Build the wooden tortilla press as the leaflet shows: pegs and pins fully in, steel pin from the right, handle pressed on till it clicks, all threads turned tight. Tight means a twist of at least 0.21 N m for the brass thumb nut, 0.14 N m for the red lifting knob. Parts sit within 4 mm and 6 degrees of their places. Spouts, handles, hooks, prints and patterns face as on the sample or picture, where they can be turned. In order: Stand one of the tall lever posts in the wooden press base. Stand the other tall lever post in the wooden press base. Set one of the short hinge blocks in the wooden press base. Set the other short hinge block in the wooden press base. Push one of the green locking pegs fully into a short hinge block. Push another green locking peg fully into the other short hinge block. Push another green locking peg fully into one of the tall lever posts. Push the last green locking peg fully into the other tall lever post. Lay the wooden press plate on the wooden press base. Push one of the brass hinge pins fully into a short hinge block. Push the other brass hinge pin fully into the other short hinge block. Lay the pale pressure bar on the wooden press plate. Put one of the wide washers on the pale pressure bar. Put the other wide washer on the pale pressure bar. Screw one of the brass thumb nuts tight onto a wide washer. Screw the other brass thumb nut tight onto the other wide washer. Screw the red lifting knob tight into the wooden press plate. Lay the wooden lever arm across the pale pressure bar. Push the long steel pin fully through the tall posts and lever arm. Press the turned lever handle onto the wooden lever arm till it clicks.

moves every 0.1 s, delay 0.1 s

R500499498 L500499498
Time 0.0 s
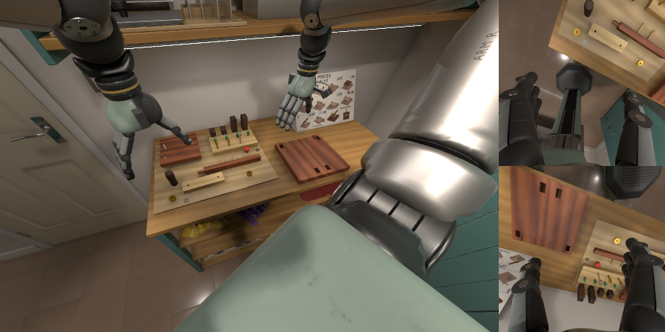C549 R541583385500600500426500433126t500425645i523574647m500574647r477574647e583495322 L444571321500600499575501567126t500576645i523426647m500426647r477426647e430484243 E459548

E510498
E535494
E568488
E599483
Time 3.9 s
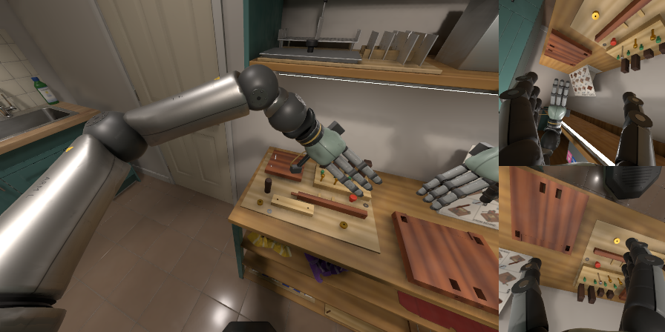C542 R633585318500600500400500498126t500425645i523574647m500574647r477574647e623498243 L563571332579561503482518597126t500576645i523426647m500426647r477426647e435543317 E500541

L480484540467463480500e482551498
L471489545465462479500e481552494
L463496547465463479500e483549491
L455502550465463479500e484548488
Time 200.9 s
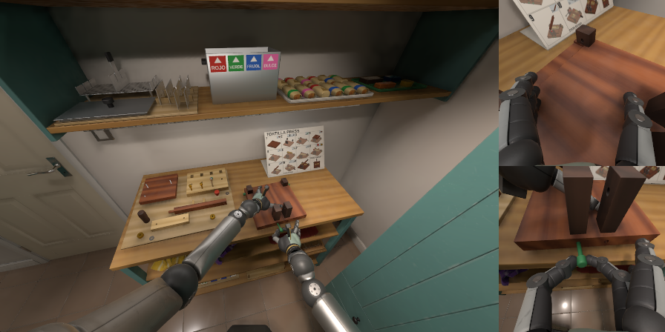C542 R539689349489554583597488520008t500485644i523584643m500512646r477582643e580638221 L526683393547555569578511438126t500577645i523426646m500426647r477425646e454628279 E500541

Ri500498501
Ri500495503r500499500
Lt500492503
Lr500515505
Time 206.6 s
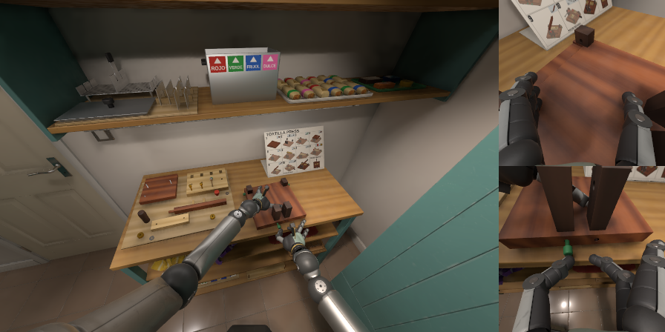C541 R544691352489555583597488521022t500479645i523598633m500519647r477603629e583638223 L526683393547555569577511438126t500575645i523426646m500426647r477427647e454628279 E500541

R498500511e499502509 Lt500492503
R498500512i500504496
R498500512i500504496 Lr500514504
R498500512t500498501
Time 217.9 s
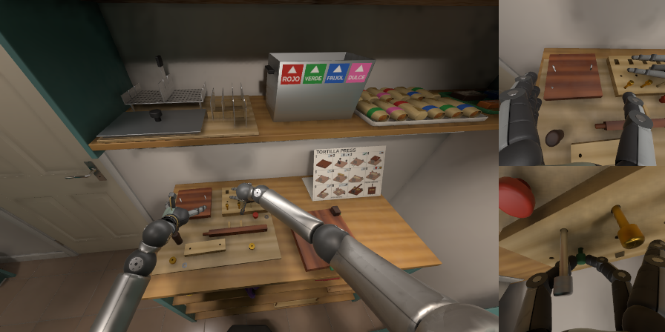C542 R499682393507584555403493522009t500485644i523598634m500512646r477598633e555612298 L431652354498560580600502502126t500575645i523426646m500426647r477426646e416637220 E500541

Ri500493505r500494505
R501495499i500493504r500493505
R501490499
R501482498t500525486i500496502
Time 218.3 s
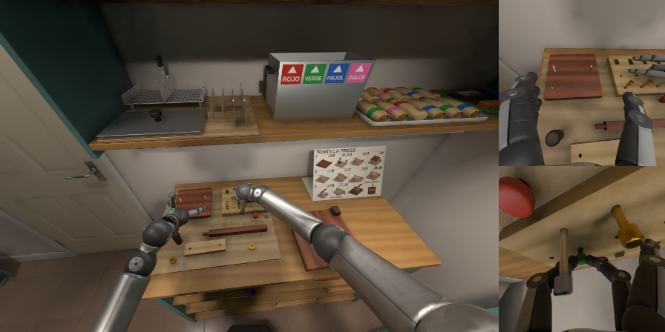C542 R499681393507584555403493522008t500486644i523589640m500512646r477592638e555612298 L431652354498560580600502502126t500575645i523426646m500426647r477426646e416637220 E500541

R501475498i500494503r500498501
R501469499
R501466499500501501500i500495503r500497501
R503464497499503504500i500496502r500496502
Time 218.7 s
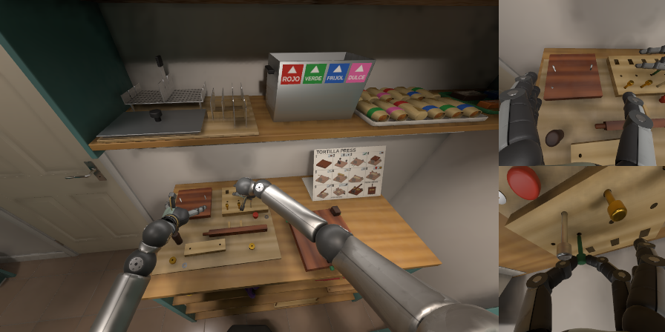C542 R499672393507583555403493522008t500486644i523582643m500512646r477588641e558612298 L431652354498560580600502502126t500575645i523426646m500426647r477426646e416637220 E500541

R507465495498505507500r500495503
R511467492498508510500i500499500r500494503
R514470489499512512500i500499500r500496502
R518479485499514513500
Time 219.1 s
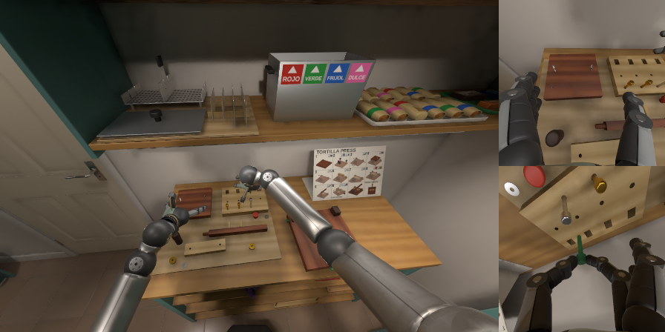C542 R502657391502585552406484530008t500486644i523578645m500512646r477583643e558616295 L431652354498560580600502502126t500575645i523426646m500426647r477426646e416637220 E500541

R522486482500516515500r500498501
R526493479502519518500
R527496477503522521500
R527498475504525525500
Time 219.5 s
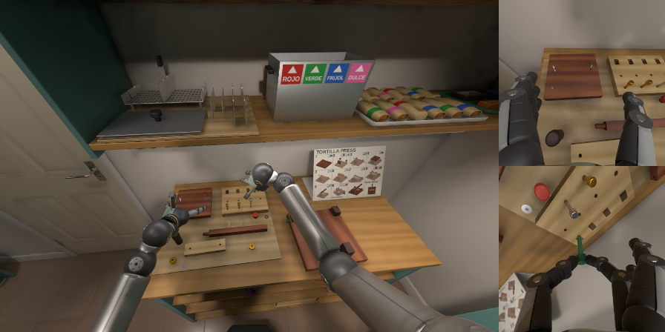C542 R511650384495585553422464550008t500486644i523578645m500512646r477580645e560626283 L431652354498560580600501502126t500575645i523426646m500426647r477426646e416637220 E500541

R527498475505527528500
R527498475506529529500
R526498475507529529500
R526499474507527527500
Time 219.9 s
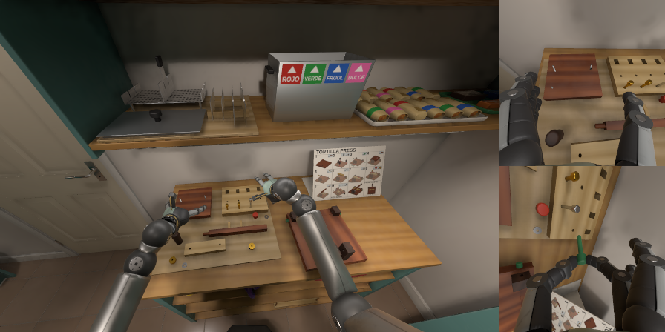C542 R522650374485577562467437570008t500486644i523578645m500512646r477579645e564637262 L431652354498560580600502502126t500575645i523426646m500426647r477426646e416637221 E500541

R526499474506525525500
R525498475505522521500
R525498475504520518500
R525498475503519516500
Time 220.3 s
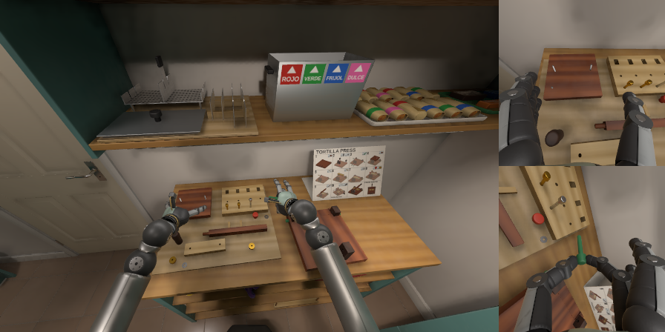C542 R533649364484565574519428567008t500486644i523578645m500512646r477579645e570641240 L431652354498560580600502502126t500575645i523426646m500426647r477426646e416637221 E500541

R525499474503518516500
R525499474505518517500
R525499474506518518500
R525498475505516520500e495492458
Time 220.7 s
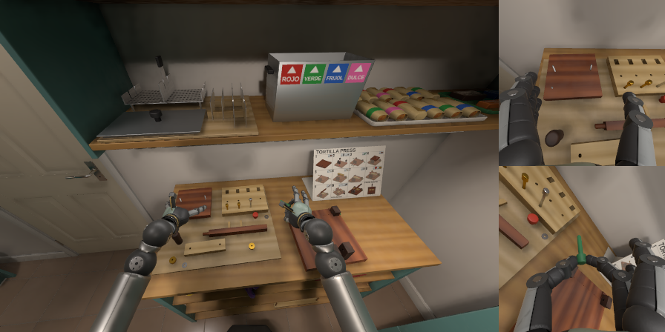C542 R544648353490557581554434553008t500486644i523578645m500512646r477579645e570640222 L431652354498560580600502502126t500575645i523426646m500426647r477426646e416637221 E500541

R523498478504513521500e500491465
R518499483503509517500e502493475
R512500489502506512500
R506499495501503506500
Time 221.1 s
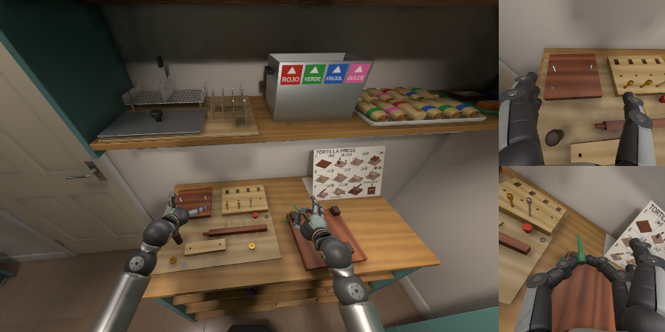C542 R554648345491550586579451536008t500486644i523578645m500512646r477579645e569637207 L431652354498560580600502502126t500575645i523426646m500426647r477426646e416638222 E500541

hold
hold
hold
hold
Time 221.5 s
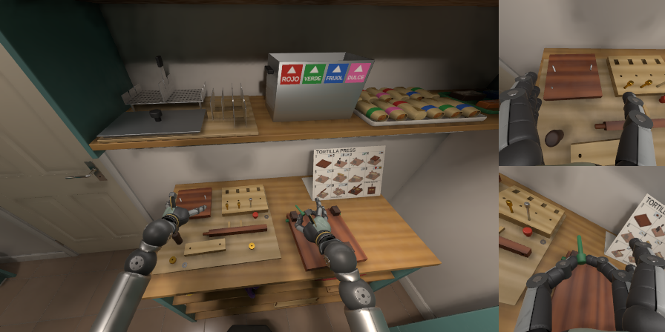C542 R555647343491549587583455534008t500486644i523578645m500512646r477579645e569637205 L431652354497560580600502502126t500575645i523426646m500426647r477426646e416638221 E500541

hold
L500499499
L499499499
hold
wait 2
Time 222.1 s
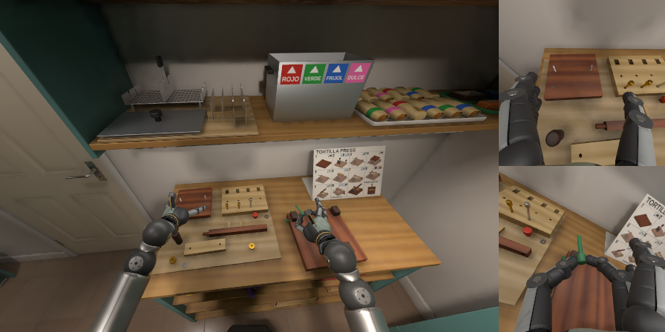C542 R555647343491549587582455534008t500486644i523578645m500512646r477579645e569637205 L431652354497560580600502502126t500575645i523426646m500426647r477426646e416637221 E500541

B497498497
B488491486
B474483472
B462475459
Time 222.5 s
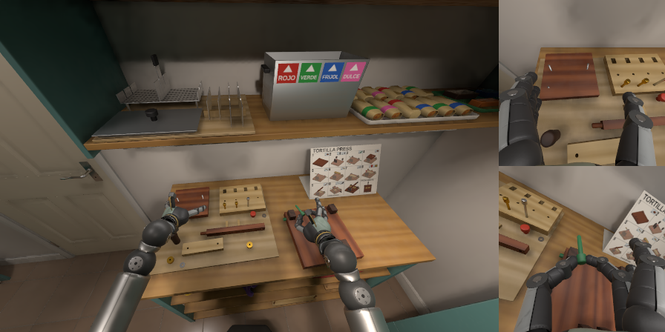C542 R556648342491549587582454534008t500486644i523578645m500512646r477579645e570636205 L432653353498560580600501502126t500575645i523426646m500426647r477426646e417637219 E500541

R506498492 B455471452
B454470450
B456472454
B464477461
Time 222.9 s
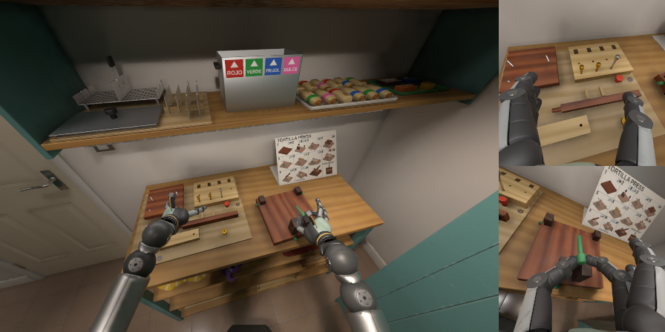C542 R554647343491548587583455534008t500486644i523578645m500512646r477579645e566636209 L430651354497559580600502502126t500575645i523426646m500426647r477426646e412637223 E500541

B476484473
R496500503 B490493487
hold
hold
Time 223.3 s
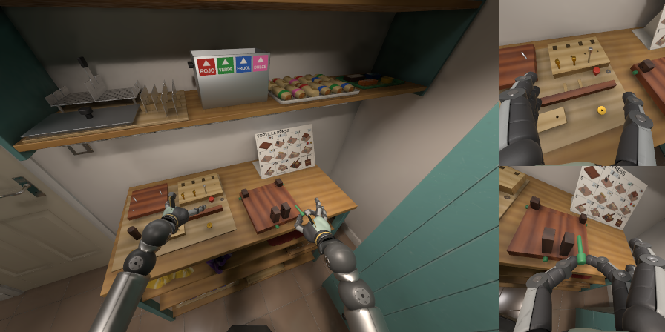C541 R554647344491548587583455534008t500486644i523578645m500512646r477579645e568637207 L430651355497559580600502502126t500575645i523426646m500426647r477426646e415638223 E500541

hold
hold
hold
hold
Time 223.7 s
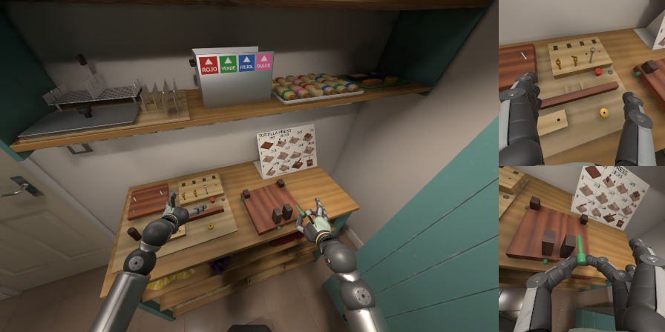C542 R555648343491549587582455534008t500486644i523578645m500512646r477579645e570636204 L431652354498560580600502502126t500575645i523426646m500426647r477426646e416637221 E500541

hold
hold
hold
R500507499 L509500502499502501500
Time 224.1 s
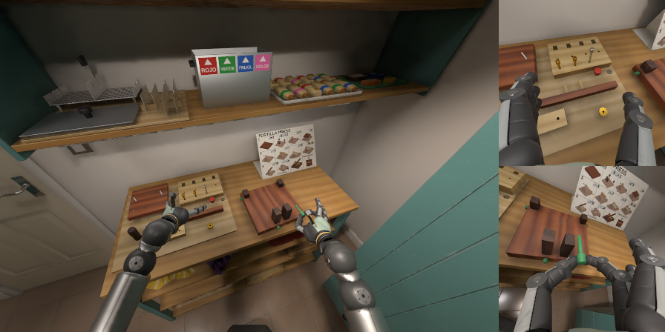C542 R555648343491549587582455534008t500486644i523578645m500512646r477579645e569636205 L431652354497560580600502502126t500575645i523426646m500426647r477426646e416638221 E500541

R500517498 L520499505498505501500
R500532498 L535500511497508502500
R500544499 L548501517496511503500
R500551500 L555501519496513503500e513503537
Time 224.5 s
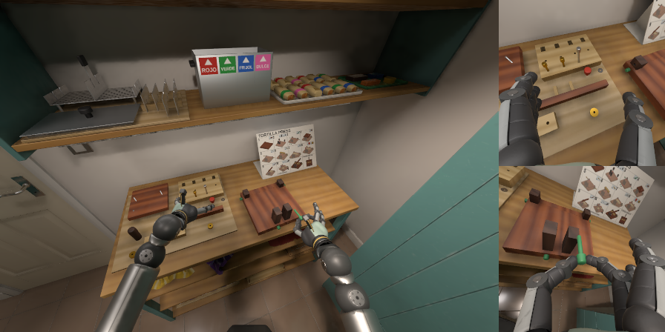C542 R555658344491549587582455534008t500486644i523578645m500512646r477579645e568636204 L442652358503562578600504493126t500575645i523426646m500426647r477426646e418639227 E500541

R500555500 L559501520496514503500
R500553500 L559501520496514503500
R500548499 L559501519496514503500
R500536498 L559501519496515503500
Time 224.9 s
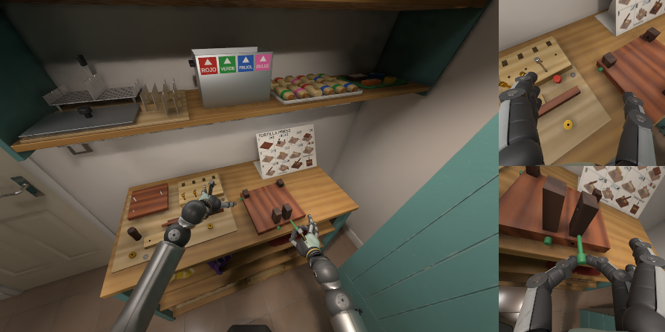C542 R555681344491549587582455534008t500486644i523578645m500512646r477579645e566637204 L467653367515568572596508473126t500575645i523426646m500426647r477426646e425640243 E500541

R500523498 L559501519497515503500
R500511499 L559500520498515502500e530491538
L558501520498515502500e530488538
L557501520498515502500e532485537
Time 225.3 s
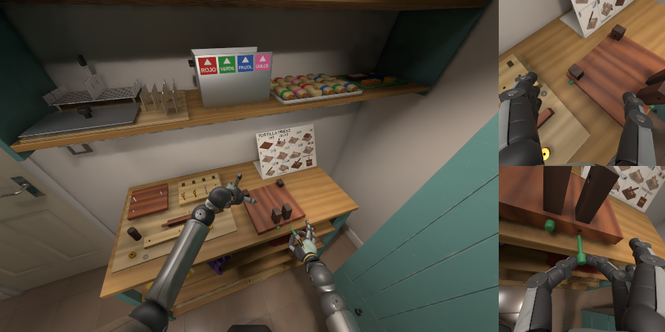C542 R555690343491549587582455534008t500486644i523578645m500512646r477579645e565637206 L492654377527572564587510452126t500575645i523426646m500426647r477426646e438637259 E500541

L557502519498514501500e532482536
L555507518498515501500e529480534
L549515516499515501500e524479531
R499499499501500500500 L536527512500514500500e516481525
